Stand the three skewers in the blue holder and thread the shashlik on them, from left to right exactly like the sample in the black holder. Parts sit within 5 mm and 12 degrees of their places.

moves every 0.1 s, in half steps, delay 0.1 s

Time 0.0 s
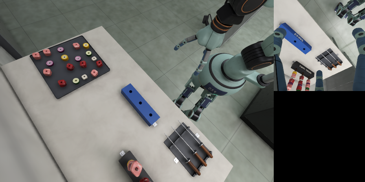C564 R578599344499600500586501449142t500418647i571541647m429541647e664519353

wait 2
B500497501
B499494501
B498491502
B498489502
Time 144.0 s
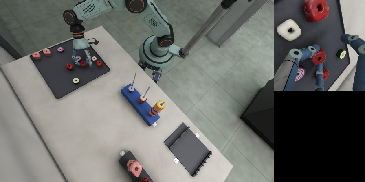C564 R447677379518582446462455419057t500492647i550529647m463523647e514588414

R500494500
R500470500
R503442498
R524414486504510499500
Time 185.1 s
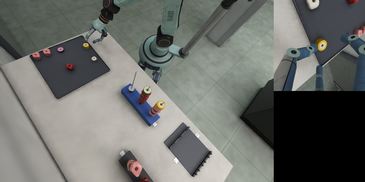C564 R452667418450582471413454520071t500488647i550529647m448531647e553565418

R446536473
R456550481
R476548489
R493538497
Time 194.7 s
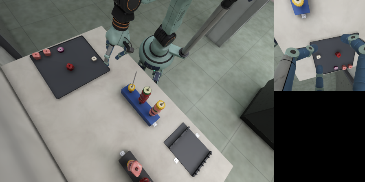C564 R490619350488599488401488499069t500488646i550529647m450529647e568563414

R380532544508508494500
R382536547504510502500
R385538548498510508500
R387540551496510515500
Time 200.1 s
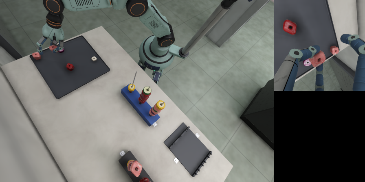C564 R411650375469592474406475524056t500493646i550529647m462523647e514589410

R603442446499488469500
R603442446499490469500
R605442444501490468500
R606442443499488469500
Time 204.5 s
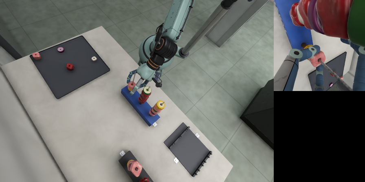C564 R521649326458582461411455501056t500493646i550529647m462523647e573561425

Rt500494500m490506500
Rt500494499
Rm490506500
Rt500498501
Rt500500501m499500500
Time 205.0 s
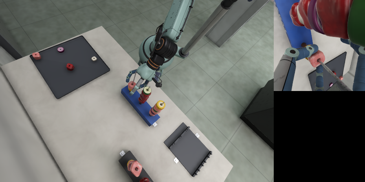C564 R521649326458582461411455501067t500488646i550529647m453528647e573561425

Rm501499500
Rt500501500
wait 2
R519492518
R538476535
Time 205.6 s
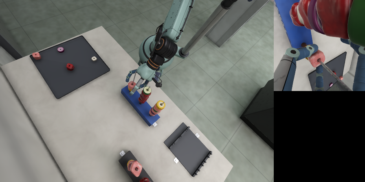C564 R521649326458582461411455501067t500488647i550529647m452528647e573561425

R542440537
R534406530500502500500
R529384526
R523376528503500498500
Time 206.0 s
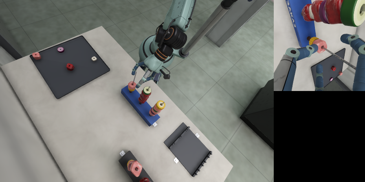C564 R529637333457582461411454502067t500488647i550529647m452528647e575560438

R501382538512496492500
R473394547521492484500
R442428553531488474500
R419460554537484468500
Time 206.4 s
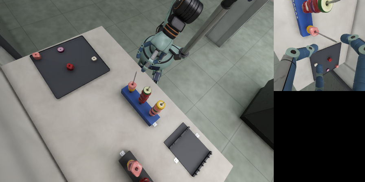C564 R529612342463587467409460496067t500488647i550529647m452528647e579561445

R402478556537484466500
R396486560538484467500
R393502567533486473500
R395522573525490481500
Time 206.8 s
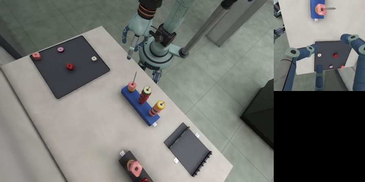C564 R511606355487599489404485477067t500488647i550529647m452528647e577561423

R402546577
R413564575500502500500
R426582573486508512500
R437596571476514521500
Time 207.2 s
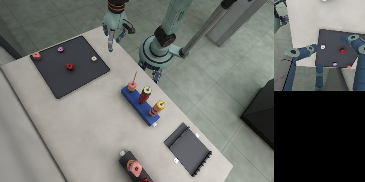C564 R490615371496600499404496473067t500488647i550529647m452528647e567563415

R446604567468516528500
R451608564466518532500
R455612562465518533500
R458612559465516531500
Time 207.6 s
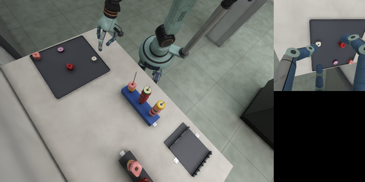C564 R477636384478595478404475486067t500488646i550529647m452528647e575562417

R463610553472516526500
R472602541482512519500
R485584524491508511500
R494558513
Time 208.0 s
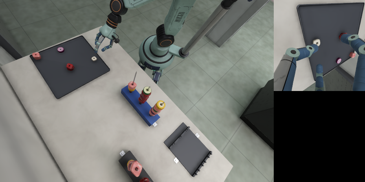C564 R469659394460583462410457503067t500488646i550529647m452528647e570563416

R499530506499502503500
hold
R500502500
hold
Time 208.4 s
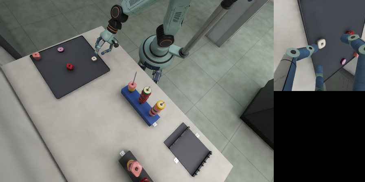C564 R469667396457582462411455505067t500488646i550529647m452528647e565563415

R496502498
R476508482
R459518467
R455536465
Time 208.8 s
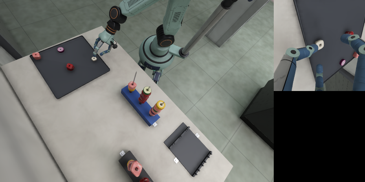C564 R465668393457582462411455505067t500488646i550529647m452528647e563564415

R462548472
R478546486
R492536496
R501520502
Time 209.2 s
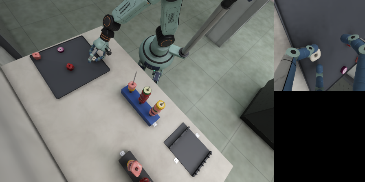C564 R459677388457582462410456505067t500488646i550529647m452528647e551567413

hold
R500500500m501499500
Rm500497499
Rt500504500m505495499
Rm509494500
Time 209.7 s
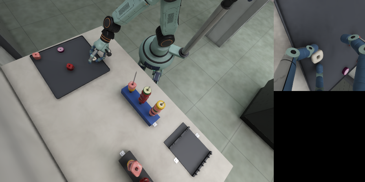C564 R459679388457582462411455505066t500488647i550529647m454527646e549568413

hold
Rt500501500m507497501
Rm507497501
Rm507496501
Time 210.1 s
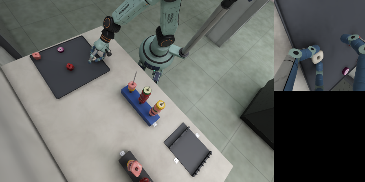C564 R459679388457582462411455505056t500492647i550529647m463521647e549568413

Rm507496500
Rm508495500
Rm508495499
hold
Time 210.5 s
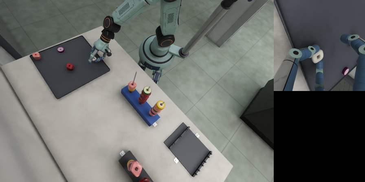C564 R459679388457582462411455505053t500491647i550529647m468519648e549568413

Rt500502499
hold
Rt500504498
R500496500
R500472500
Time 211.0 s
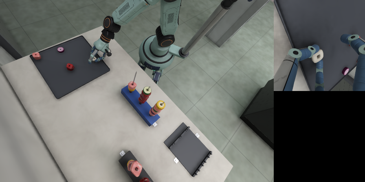C564 R459679388457582462411455505052t500491647i550529647m469519648e549568413

R504442495502498499500
R516412477504496492500
R532396457509494484500
R544394439513492477500
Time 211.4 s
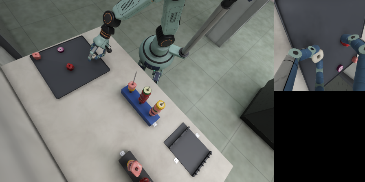C564 R460667386459583462410457503052t500492647i550529647m469519648e557565414

R552396430516492473500
R555398425517490472500
R557398423517490472500
R560400421514492474500
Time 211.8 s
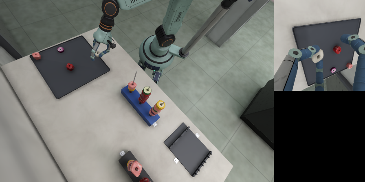C564 R471645372477592470404474494052t500492647i550529647m469519648e567563415

R565404418510494479500
R575412418
R586422421498500501500
R598432423490506514500
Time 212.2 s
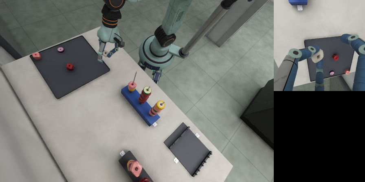C564 R486624356490597477401487489052t500492647i550529647m469519648e567563414

R603442427485510524500
R599458436482512531500
R590472447479514533500
R570482461481512529500
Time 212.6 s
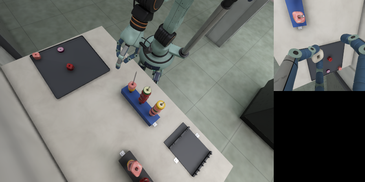C564 R507612340472591471405470497052t500492647i550529647m469519648e578561426

R545490474484508520500
R520496487492504510500
hold
hold
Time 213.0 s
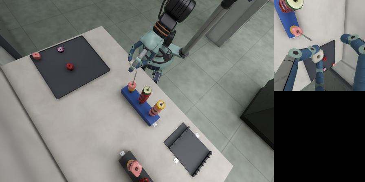C564 R517609334456582463411455507052t500492647i550529647m469519648e578560437

hold
R513504479
R524508460
R520518465
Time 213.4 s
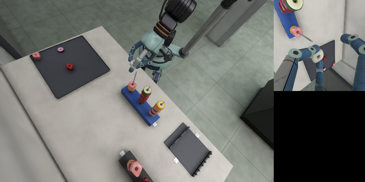C564 R518609332456582463411455507052t500492647i550529647m469519648e578560436

R509528482
R504540495
R502554499
R500574500
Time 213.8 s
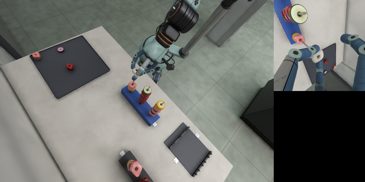C564 R521615327456582463411456507052t500492647i550529647m469519648e575560433

R498592501
R498596501
R500588500
R500566500
